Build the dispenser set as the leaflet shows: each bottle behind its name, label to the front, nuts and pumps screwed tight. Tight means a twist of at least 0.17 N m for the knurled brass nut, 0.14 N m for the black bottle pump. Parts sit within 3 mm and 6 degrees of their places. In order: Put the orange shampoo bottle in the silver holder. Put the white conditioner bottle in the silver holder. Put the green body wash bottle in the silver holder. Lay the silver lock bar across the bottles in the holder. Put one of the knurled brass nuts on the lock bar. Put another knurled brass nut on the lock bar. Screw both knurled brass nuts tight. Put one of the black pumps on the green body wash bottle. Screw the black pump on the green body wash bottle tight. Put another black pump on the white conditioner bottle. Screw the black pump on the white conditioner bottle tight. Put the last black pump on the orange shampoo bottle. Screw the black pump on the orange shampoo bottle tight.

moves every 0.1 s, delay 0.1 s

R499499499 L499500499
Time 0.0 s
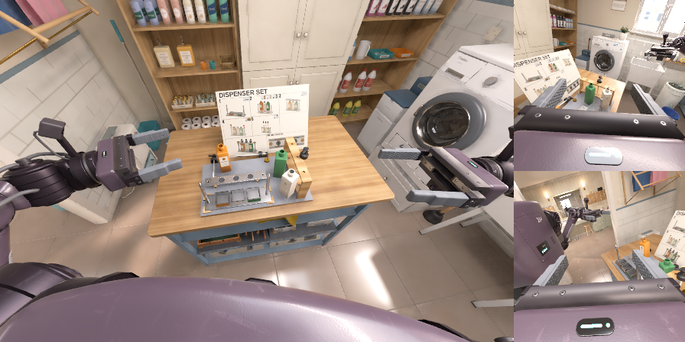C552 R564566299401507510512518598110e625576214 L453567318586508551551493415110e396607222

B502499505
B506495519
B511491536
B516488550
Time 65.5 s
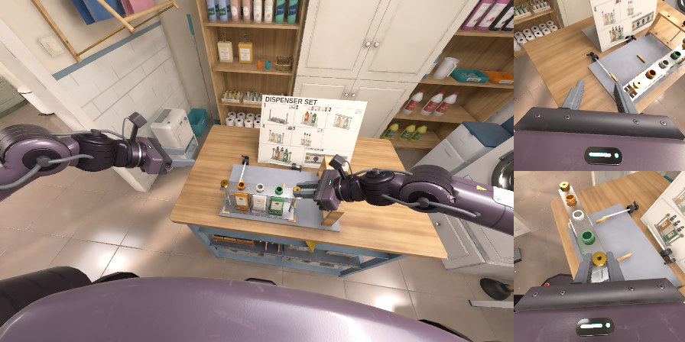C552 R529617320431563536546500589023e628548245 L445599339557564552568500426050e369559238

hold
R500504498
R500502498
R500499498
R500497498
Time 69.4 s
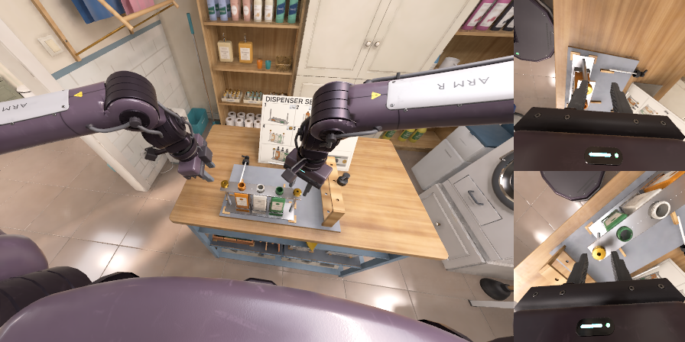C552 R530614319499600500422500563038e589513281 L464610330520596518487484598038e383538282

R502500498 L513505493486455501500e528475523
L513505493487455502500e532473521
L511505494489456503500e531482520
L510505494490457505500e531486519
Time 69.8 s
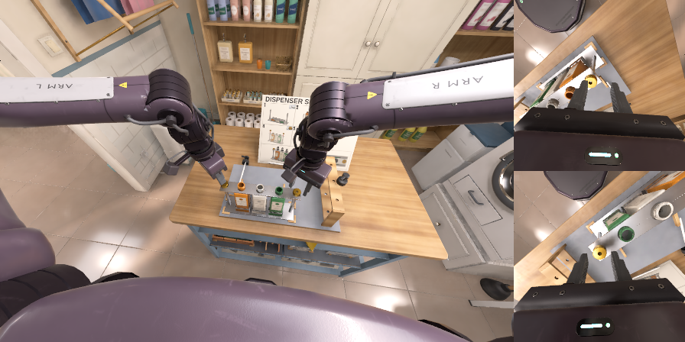C552 R530615319500600500421500562038e588513282 L468613328509599508428501569038e395528292

L509504494492464505500e527488515
L506502496496475503500
L503501497498486502500
L501500498
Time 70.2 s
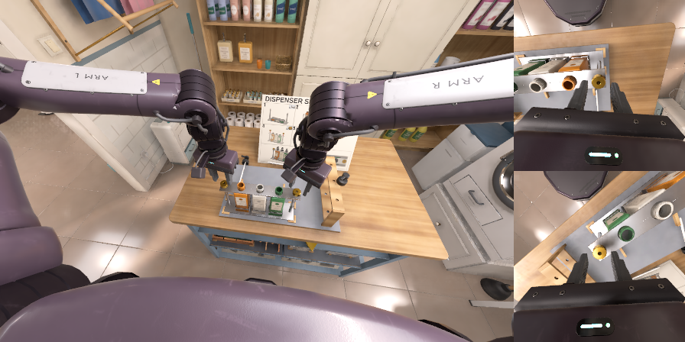C552 R530615319500600500422500562038e587513281 L471615326500600500404500528038e405524298

L501499499500499500500
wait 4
R501499498
hold
hold
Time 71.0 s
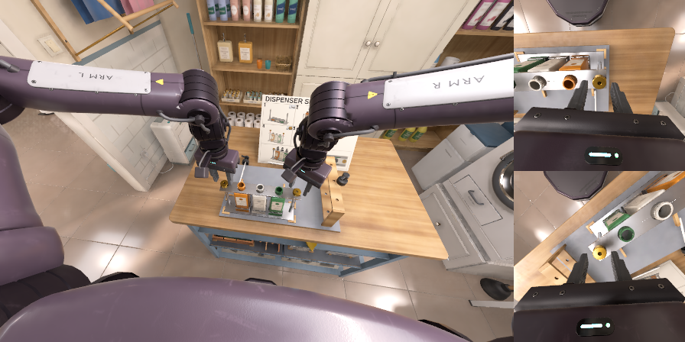C552 R530614319500600500422500562038e588513281 L472615326500600500403500525038e406524299

hold
R500502499 L500501499
R500505499 L500504498
R500508499 L500508498
R500510499 L500510498
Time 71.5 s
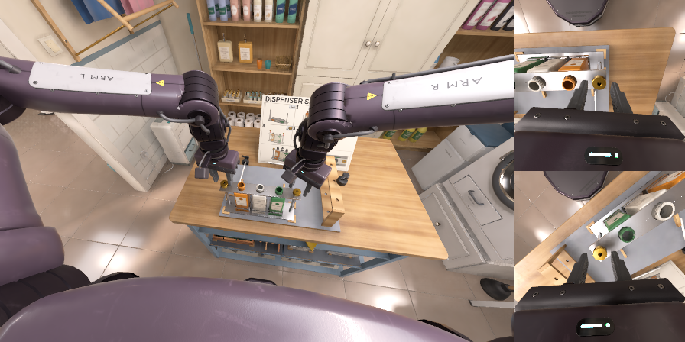C552 R530616319500600500422500562038e588513282 L472616326500600500403500525038e406524299

R500509500501500500500 L501508499
R500505499 L501505499
R500502499 L500502498
hold
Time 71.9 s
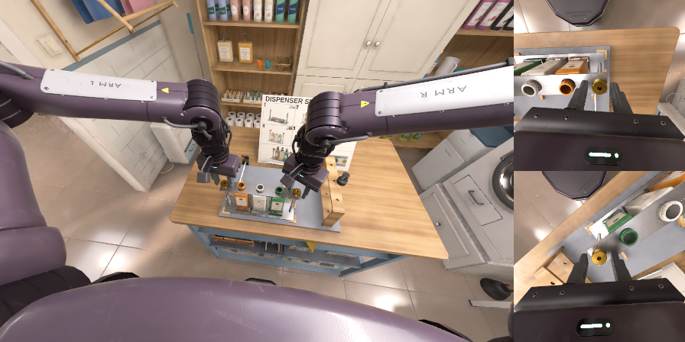C552 R530619319500600500422500562038e587515283 L472619326500600500403500525038e407526300

hold
R500499498500500500480 L500499499500500500480
hold
hold
hold
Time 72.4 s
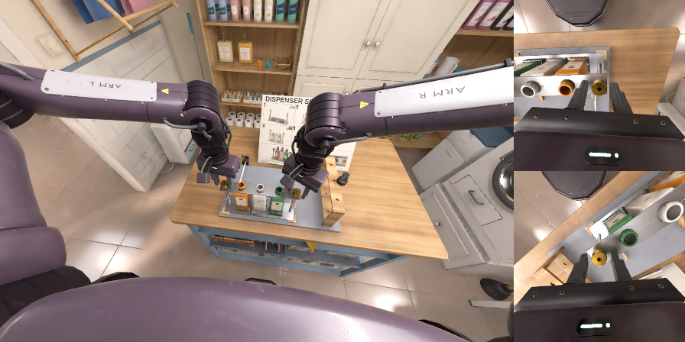C552 R530620319500600500422500562038e587515284 L472619326500600500403500525038e406526300

hold
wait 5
L501499498
hold
hold
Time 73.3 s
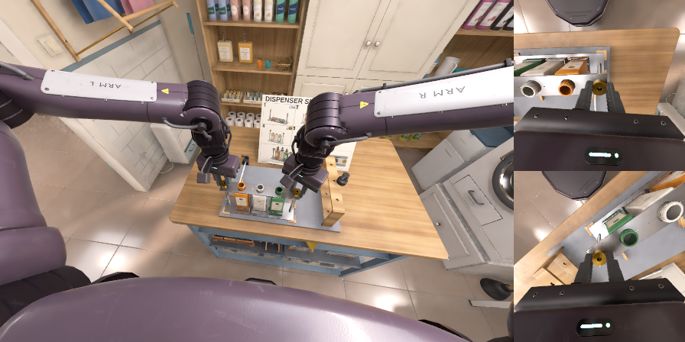C552 R530620319500600500422500562023e587515283 L472619326500600500403500525023e407526300

R501499499500523500500 L501498498500525500500
R501499499500547500500 L501498498500549500500e504491499
R500499499500555500500 L501498498500555500500
R500499499500555500500 L501498498500556500500e505491499
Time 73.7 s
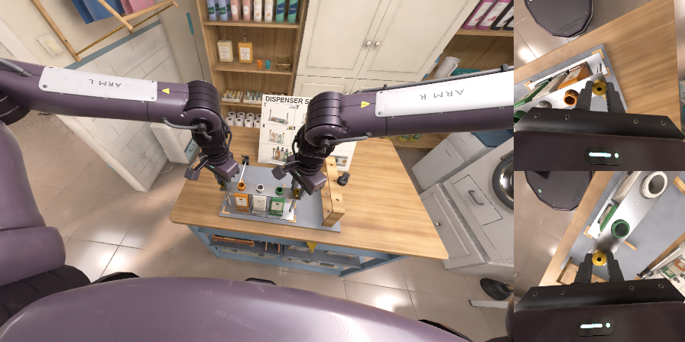C552 R530620319500600500458500591023e589517284 L472619326500600500426500567023e407525300

R500499499501555500500 L501498498500556499500
R500499500501556500500 L501498498500557499500e505490498
R500499500500556500500 L501498498500557500500
R500499500501555500500e500508504 L501498498501556500500
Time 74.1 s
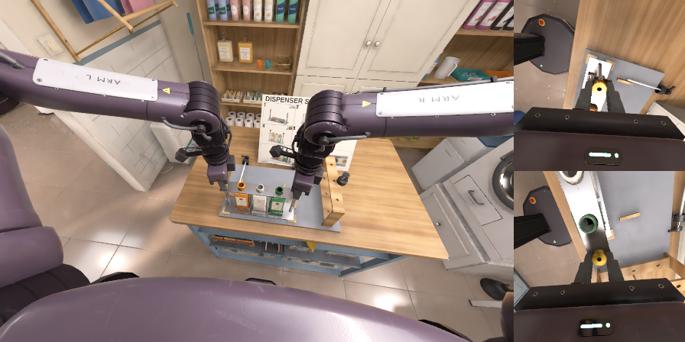C552 R530619318500600500541500591023e591523285 L472619326500600499504501600023e409521299

R500499500501555500500e497498501 L501498498500556500500e502497500
R500499501501555500500 L501498498500556500500
R501499501501556499500e499504502 L501498498500557499500
R501499501501556500500e497497501 L501498498500557500500e499502501
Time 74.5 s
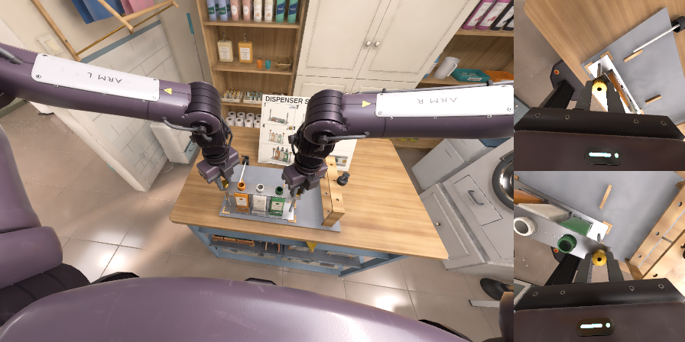C552 R530620318500600499596500529023e592525286 L472619326499600500579501562023e410518299

R501499501501555500500 L501498498500556500500
R501499501501555499500e498499501 L501498498500556499500
R502499501501556499500e497497501 L501498498500556500500e499501500
R502499501501556499500 L501498498500557500500
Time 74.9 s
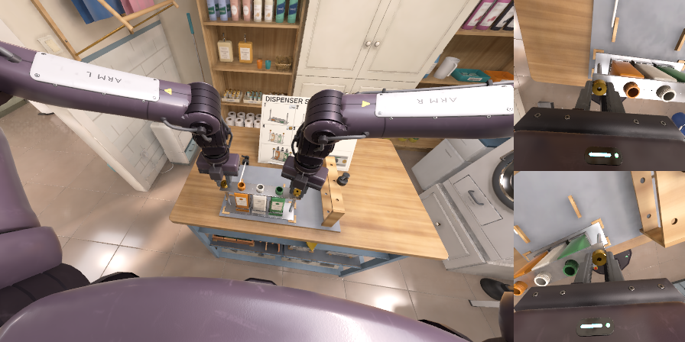C552 R530620318499600499585500447023e592525286 L472620326499600500598501479023e411517298

R502499501501555499500e498498501 L501498498500557500500e500501500
R502499500501555499500e497496500 L501498498500556500500e499503502
R503499500501556499500 L501498498500556500500
R503499500500556499500e498499501 L501498498500556500500e501499500
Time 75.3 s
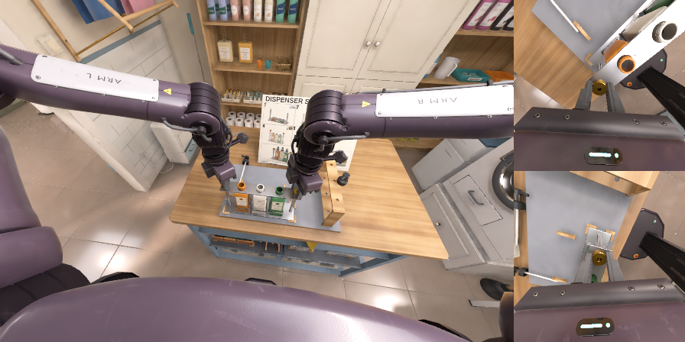C552 R530620318499600500515500401023e592525286 L472620326500600500547500412023e410519299

R503499500500555500500 L501498498500556500500
R503499499501555499500e498498500 L501498498500557500500e501498500
R503499499500556499500e496496501 L501498498500557500500e498504502
R502499499500556500511 L501498498500556500511
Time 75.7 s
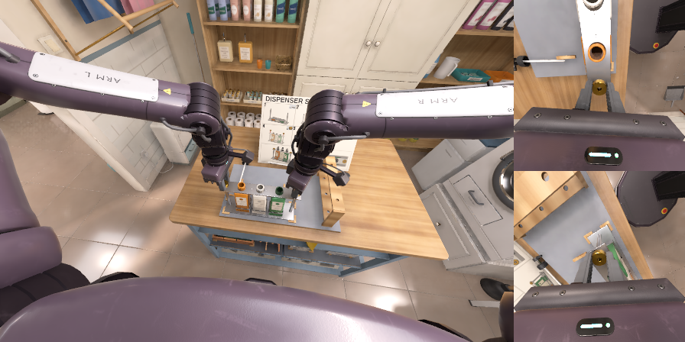C552 R530620319499600500435500424023e592525286 L472620326500600500462500407023e410518298

R502499499500555500500e500508503 L500498498500556500500
R502499499500551499500 L501498498500552500500
R502499498500532499500 L501498498500532500500
R501499498500507500500 L501498498500507500500
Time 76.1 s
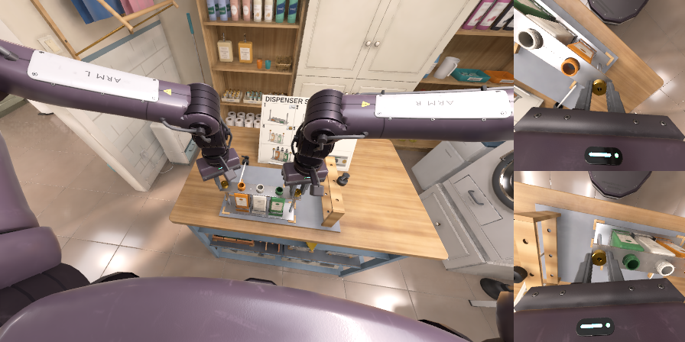C552 R530620319500600500400500492028e593527287 L472620326500600500408500462025e411516298

R500499498500477500500 L500498499500477500500
R500499499500453500500e495491499 L500499499500453500500
R500500499500443500500 L499500499500444500500
R500499499500442500500e495489498 L499500499500443500500
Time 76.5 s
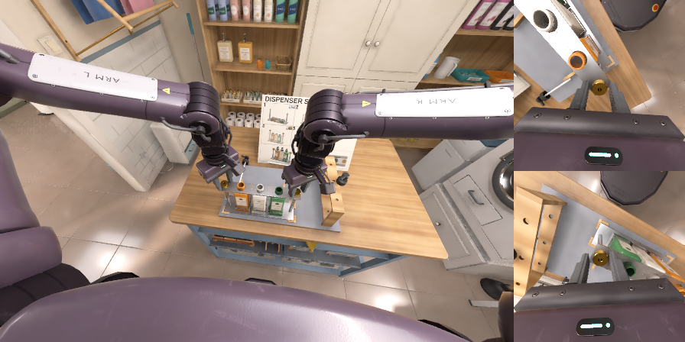C552 R530619319500600500414500450034e592526286 L472619326500600500433500426034e410518298

R500499499500442500500 L500499499500442500500
R500499499500443500500e493489499 L500499499500442500500e499508503
R500499498500443500500 L501500499500443500500
R500499498500443500500e493488498 L501500498500443500500
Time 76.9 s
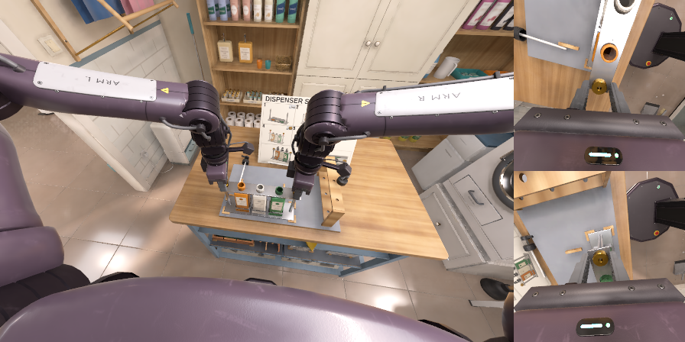C552 R530619319500600500485500401034e590521285 L472619326500600500516500401034e408522299

R501499499500442500500 L500499499500442500500
R501499499500442500500 L500499499500442500500
R500500499500443500500e490488498 L500499499500443500500e502501502
R500499499500443500500 L500499499500443501500e504493500
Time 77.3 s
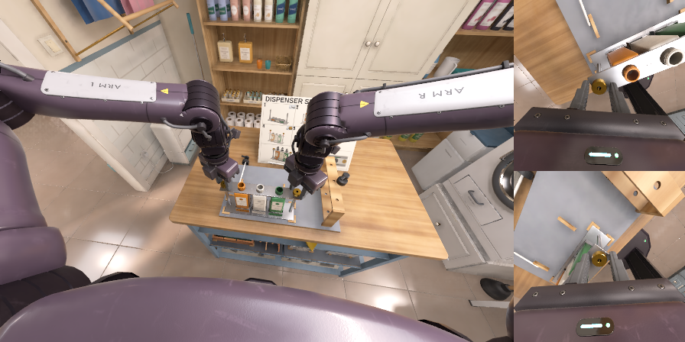C552 R530620319500600500567500426034e588516284 L472619326500600500587500450034e406527300

R500499498500443500500 L500499498500443500500
R500499498500443500500 L501499498500443500500e499505502
R500499499500443500500e495496500 L500500499500442500500e504498501
R501500499500443500500e499500501 L500500499500442500500
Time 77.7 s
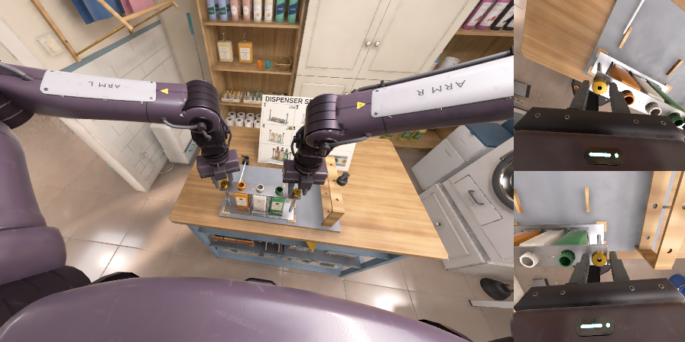C552 R530619319501600500600499506034e583510282 L472619326500600500593500535034e406527300

R501500499500442500500e500502502 L501499499499443500500
R501499499500442500500 L501499499499443500500e503498501
R500499499499443500500e499501501 L500499499500443501500
R500499499500443500500 L500499498500443501500e501503502
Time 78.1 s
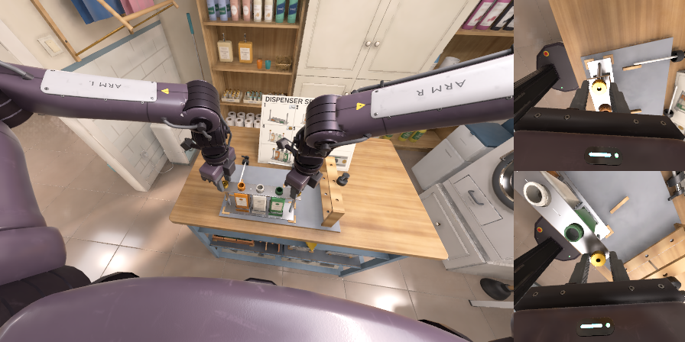C552 R530620319501600500558500581034e583509282 L472619326500600500531500595034e407526300

R501500499500443500500e501502501 L501500498500442500500e501502501
R501499498500443500500e501503502 L500499499500443500500e502497500
R500499499499443500500e500502502 L500499499500443500500
R500499499500442500485 L501499499500442500485
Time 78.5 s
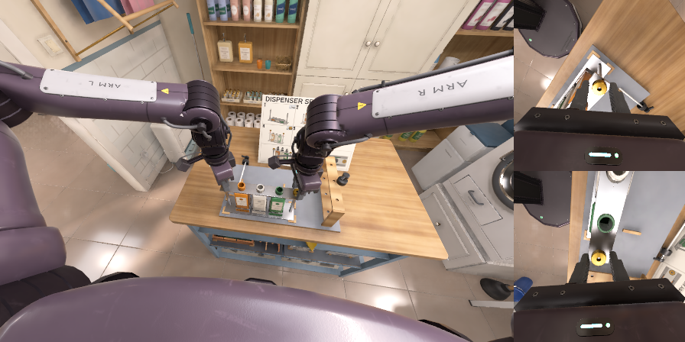C552 R530620319500600500474500597034e583510282 L472619326500600500446500584034e407526300

R500500499500442500500 L500500498500443500500e499507502
R500499499500447500500 L500499499500447500500
R500499498500468500500 L500499499500467500500
R501499499500489500500 L500499499500489500500
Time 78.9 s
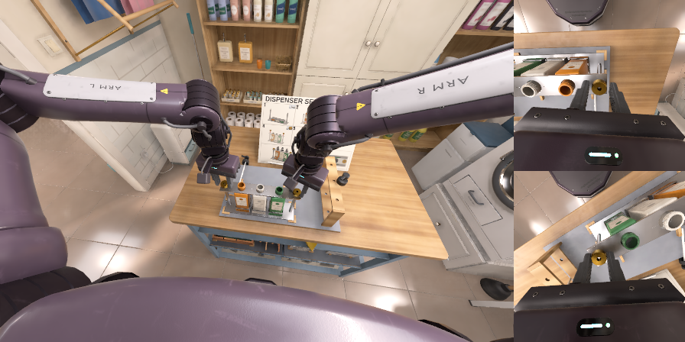C552 R530619319500600500412500548024e581506281 L472619326500600500402500519031e406529301

hold
L500500498500500500500
R501499499500501500495 L500500498500500500494
hold
hold
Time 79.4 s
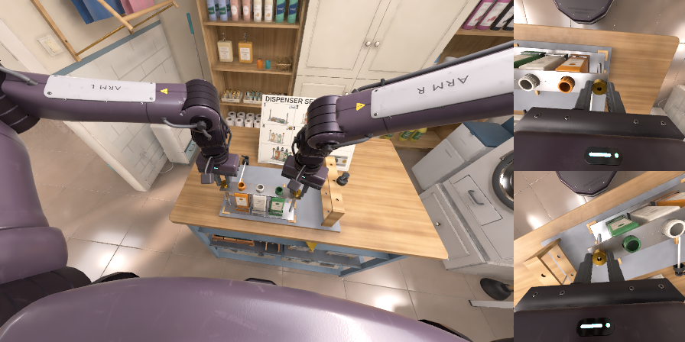C552 R530620319500600500410500544023e580506280 L472619326500600500401500515023e405529301

R501499499500524500500 L500500498500525500500
R501499499500548500500 L500500498500549500500e504493500
R500500499501556500500 L500500498500557500500
R500499499501557500500 L500500498500558500500
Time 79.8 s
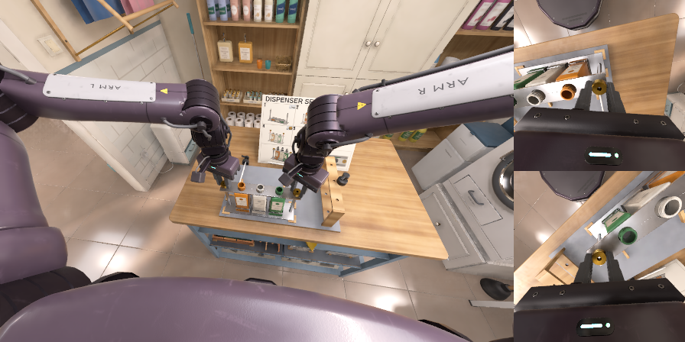C552 R530620319500600500432500574023e582508281 L472619326500600500413500550023e406528301

R500499499500557500500e506512505 L501499498500558500500e506491500
R499499499500556500500 L501499498500558500500
R499499500501556500500 L501499498500558500500e506491499
R499499500501557500500 L501499498500558500500
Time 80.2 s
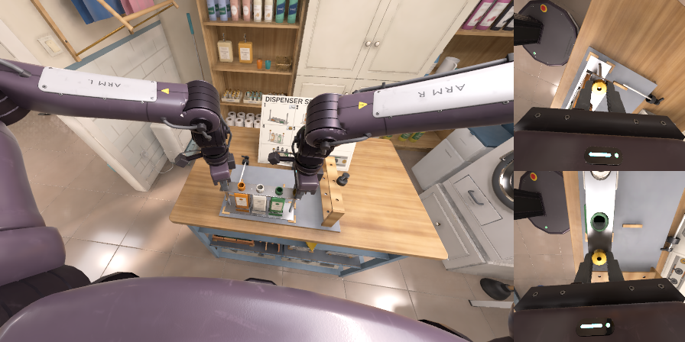C552 R530620319500600499513500599023e586514283 L472619326500600500484500599023e407524300

R499499501501557500500 L501499498500558500500e506491499
R500499501501557500500 L501499498500558500500
R500499501501557500500e504510504 L501499498500558500500e506490499
R500499501501556500500 L501499498500557500500
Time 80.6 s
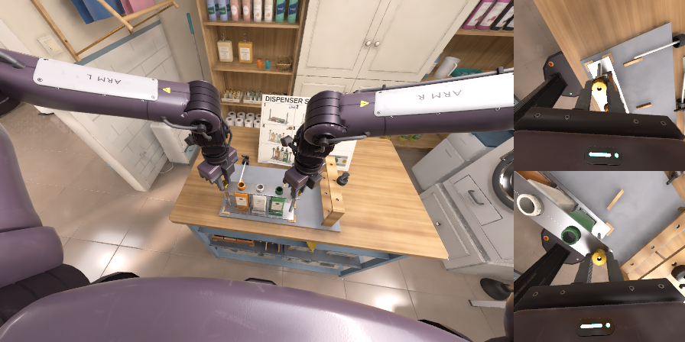C552 R530619318500600499585500553023e590520285 L472619326500600500566500575023e409520299

R501499502501556499500 L501499498500557500500e502499501
R501499502501557499500 L500499498500558500500
R501499502501557499500e501505502 L500499498500558500500
R502499501501557499500e498498500 L500499498500558500500e499502501
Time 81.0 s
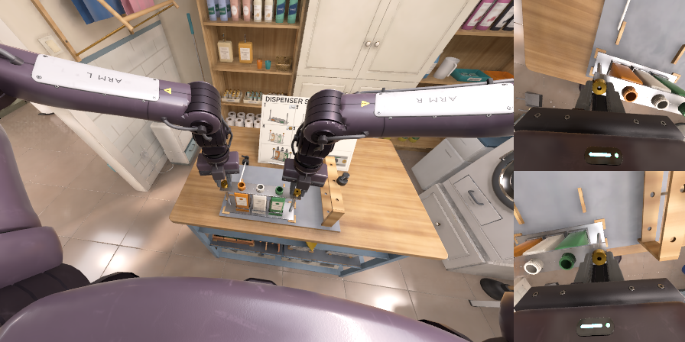C552 R530620318500600499595500469023e592525286 L472619326500600500600500496023e410518299

R502499501501557499500 L500499498500557500500
R502499501501557499500e499501501 L501499498500558500500e500501501
R503499501501557499500e496497501 L501499498500558500500
R503499500501557499500 L501499498500557500500e501498500
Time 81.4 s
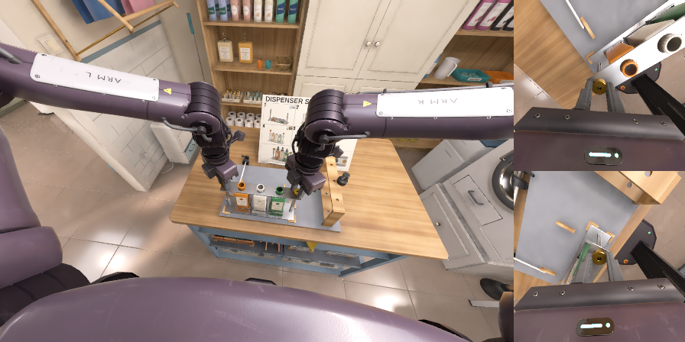C552 R530620319499600499537500407023e592525286 L472619326499600500560501420023e410518299

R503499500500556499500e497498501 L501499498500557500500e498505502
R503499500500556499500 L501499498500558500500
R503499499500557499500e498500501 L501499498500558500500
R503499499500557499511e496496500 L501499498500557500511e500502501
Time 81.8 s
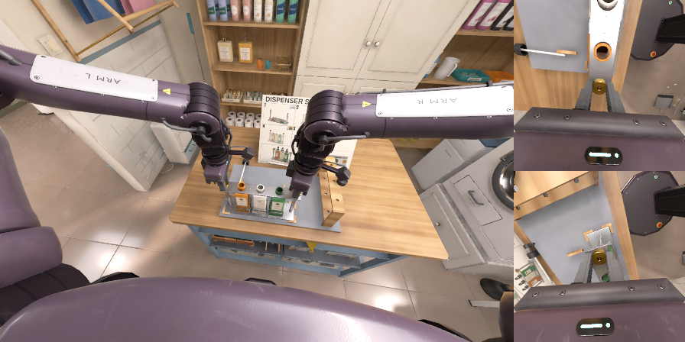C552 R530620319499600500452499412023e593526286 L472620326500600500476500403023e410518298

R502499499500556499500 L501499498500557500500
R502499498500552499500e501507503 L501499498500553500500
R502499498500533500500 L501499498500533500500
R501499498500507500500 L501499498500507500500
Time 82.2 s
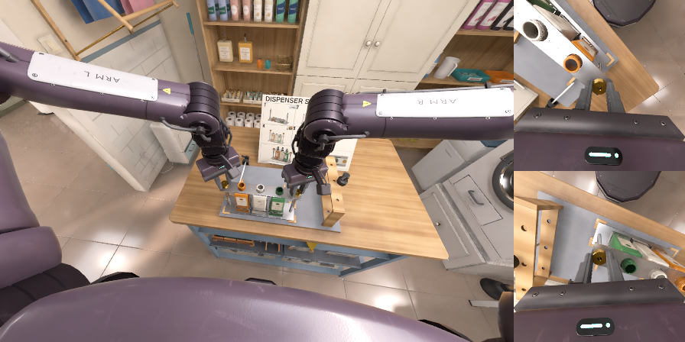C552 R530620319499600500402499478023e593527286 L472620326500600500411500455023e411517298

R500499498500477500500 L500498498500477500500
R500499499500453499500e495490499 L500499499500453500500
R499499499500443499500 L500500500500444500500
R499500499500443500500e494490499 L499500500500443500500
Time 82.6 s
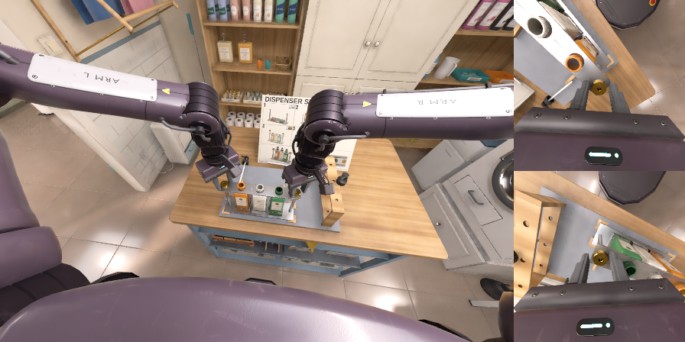C552 R530620319500600500412500452034e592525286 L472619326500600500427500432034e409519299

R500500499500443501500 L500499499500442500500
R501499498500442500500e493488498 L501499498500442500500e499508503
R501499498500443500500 L501499498500443500500
R500499499500443500500e492488498 L500499499500443501500
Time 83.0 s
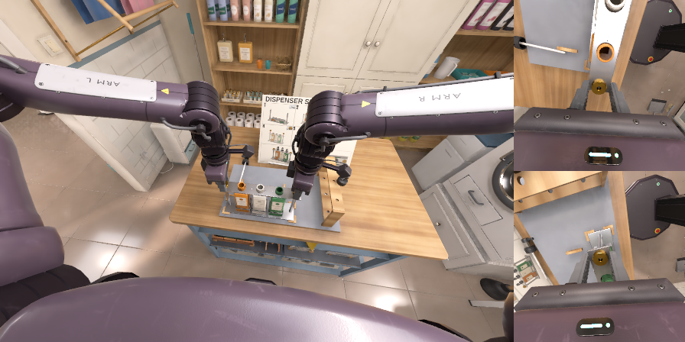C552 R530620319500600500482500402034e590520285 L472619326500600500507500400034e407523299

R500499499500443500500 L500500499500443501500
R500499499500443500500 L500500499500443500500
R500500499500443500500e490488497 L500499499500443500500e501498501
R500499499500443500500 L500499499500443500500e504494500
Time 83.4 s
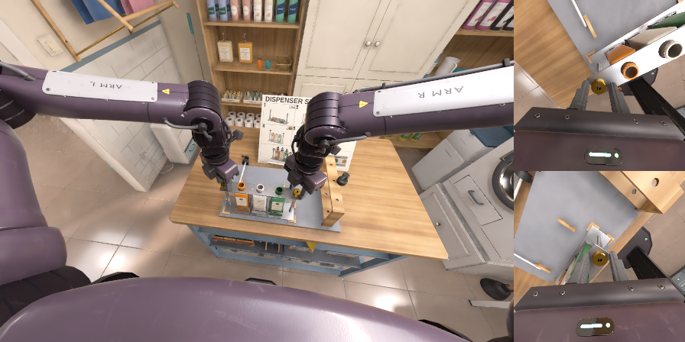C552 R530620319500600499565500424034e587515284 L472619326500600500581500442034e406527301

R501499498500442500500 L500499498500442500500
R501499498500442500500e497498500 L501499498500442500500e502501501
R501499499500443500500 L500499499500443501500e504496501
R501500500500443501500e499501501 L501499499500443501500
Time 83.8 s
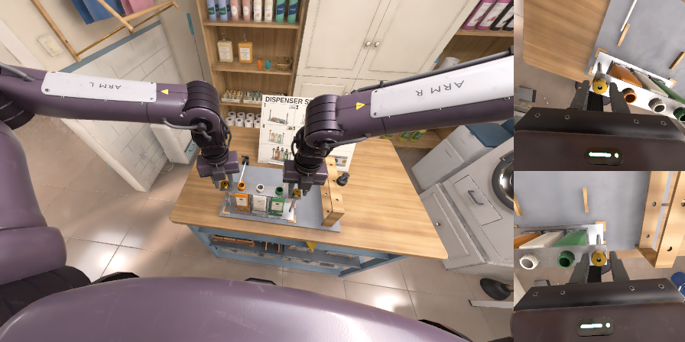C552 R530620319501600500600499503034e584510282 L472619326500600500596500527034e407526300

R500500499500442500500 L501500499500442500500e501501501
R500500498500443500500e500503502 L500500499500443500500e502497500
R500499498500443500500e503505502 L500499498500443500500
R501499499500443500500e501503502 L501499498500443500500
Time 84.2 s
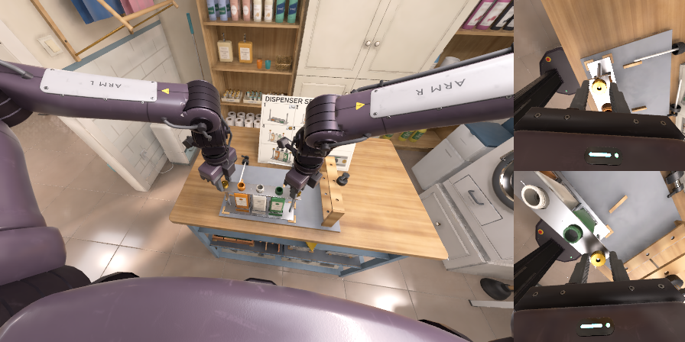C552 R530620319500600500561500579034e583510282 L472619326500600500540500592034e407525300

R501499499500443500500e499501501 L500499499500443500500e502499501
R500499499499443500500e498501501 L500499500500442500500e502497500
R500499499500442500500e498501501 L500499499500442500500
R500499499500442500485e499500501 L500499498499443500485e500504502
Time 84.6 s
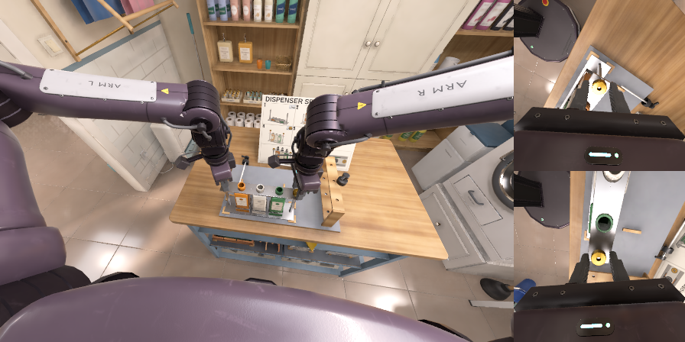C552 R530620319500600500478500597034e583510282 L472619326500600500454500589034e407526300

R500500498500443500500 L500500499499443500500e501502502
R500500499500447500500 L501500499500447500500
R501499499500467500500 L501499498500467500500
L500499498500489500500
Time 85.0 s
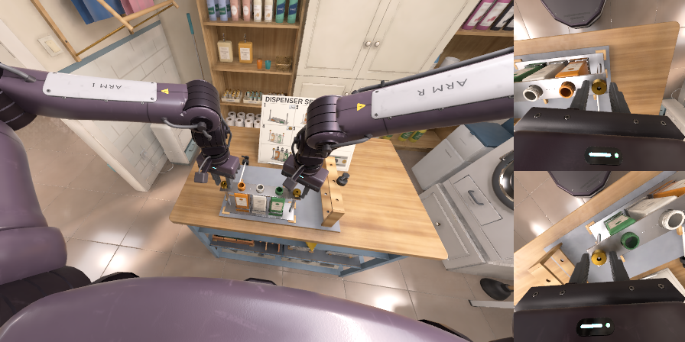C552 R530620319500600500411500546033e581508281 L472620326500600500403500523027e406528301

R500500499500499500500
hold
R500500499500500500494 L500499498500500500494
hold
hold
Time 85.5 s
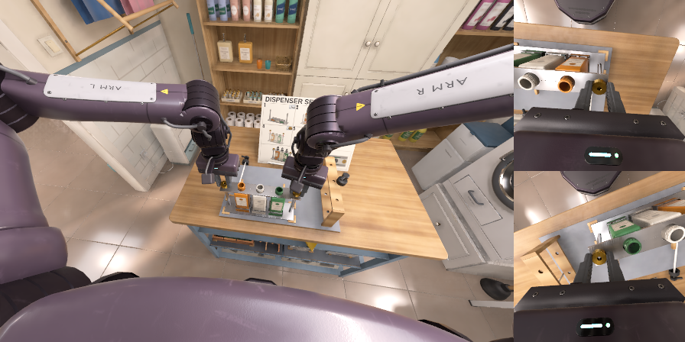C552 R530620319500600500407500537024e581507281 L472620326500600500401500513023e406529301

R500500499500525500500 L500499498500525500500
R500500499500550500500 L500499498500550500500e504492499
R500500499500557500500 L500499498500557500500
R500500499501558500500 L500499498500558500500e505490499
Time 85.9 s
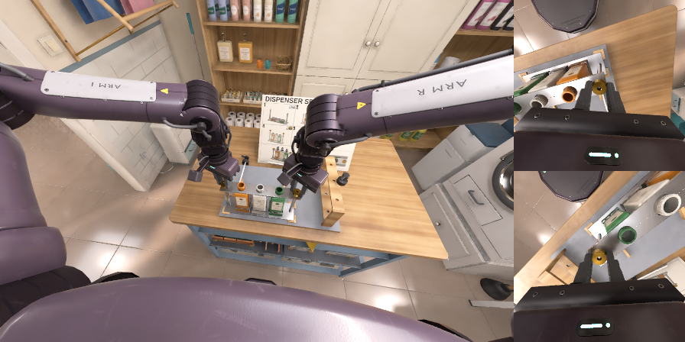C552 R530619319500600500435500576024e583509282 L472619326500600500418500558023e406527300

R500499499501558500500 L500499498500558500500
R499499499501558500500e506512505 L500499498500558500500
R499499500501558500500 L500499498500558500500
R499499500501558500500 L500499498500558500500e506490499
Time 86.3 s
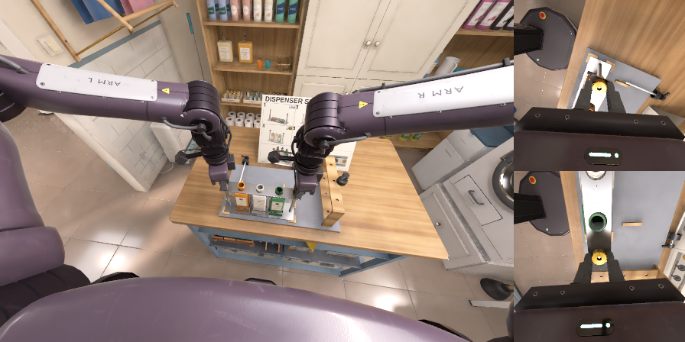C552 R530620318501600500518500598024e587515284 L472619326500600499493501600023e407523300

R499499500501558501500 L500499498500558500500
R499499501501558500500 L501499498500558500500e507490499
R500499501501558500500 L501499498500558499500
R500499501502558500500e504510503 L500499498500558499500e501500500
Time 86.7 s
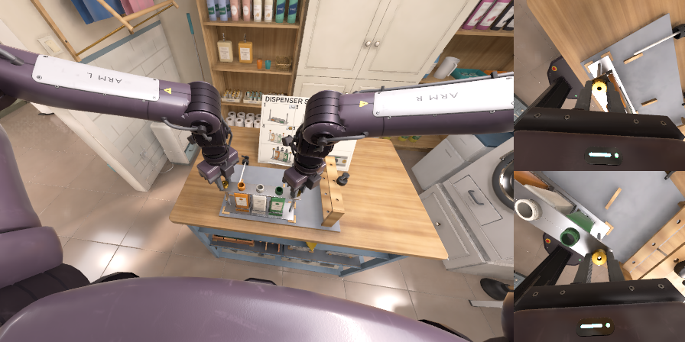C552 R530620318500600499588500548024e590521286 L472619326499600500574501568023e410519299

R501499500501558500500 L500499498501557500500
R501499500501558500500e500504502 L500499498501557500500e501501501
R501499500501558499500e498499501 L500499498500557500500
R501499500501558499500 L500499499500558500500e501498500
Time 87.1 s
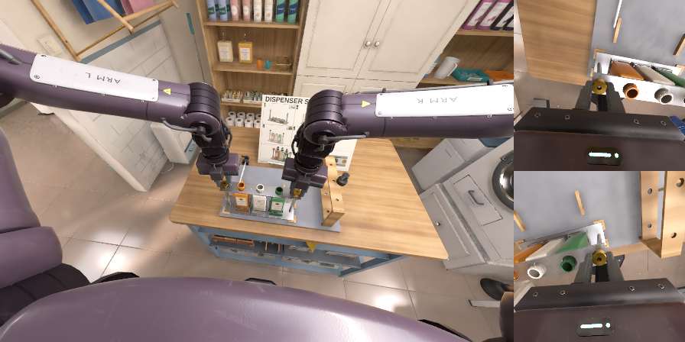C552 R530620319499600499593500462023e592525286 L472620326500600500599500486023e410518299

R501499500500559499500e498499501 L500499499500558500500e499505502
R501499500500558500500 L500499499500557500500
R501499500501558499500e499500501 L501499499501557500500
R501499500501557499500e497496501 L501499499501557500500e500502501
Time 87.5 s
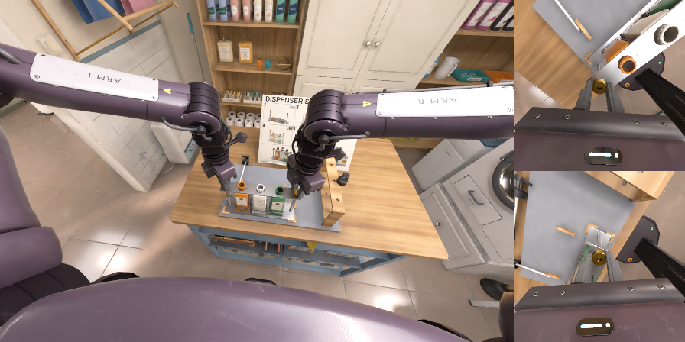C552 R530620319499600500528500404023e592525286 L472619326500600500551500414023e410518299

R501499500500558500500 L501499499500558500500
R501499500500558500500e499499500 L501499498500558500500e500502501
R501499500501558500500e498497500 L501499498500558500500
R501499500501557500511 L501499498500557500511e501497500
